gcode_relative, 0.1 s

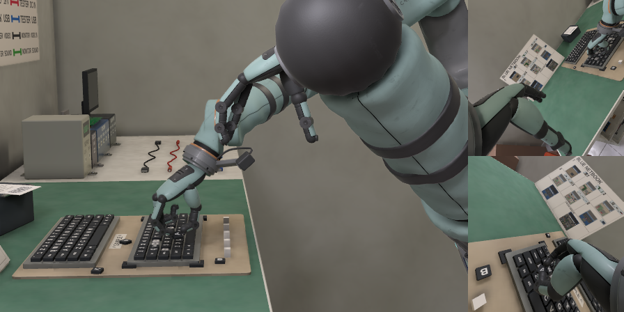R 571 -144 858, 0 0 -100, 81 59 0, 6, tips 14 25 90, 15 50 91, 5 37 56. L 384 129 1064, 0 0 -100, -100 0 0, 81, tips 13 10 103, 18 -89 104, 3 -90 105. Base. Camera 274 975 1183, 17 -97 -17, -98 -17 -1

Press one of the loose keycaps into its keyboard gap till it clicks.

T1 G91 G1 X4.4 Y1.8 Z-0.5 A0.1 B0.1 C-6.4 S1.8
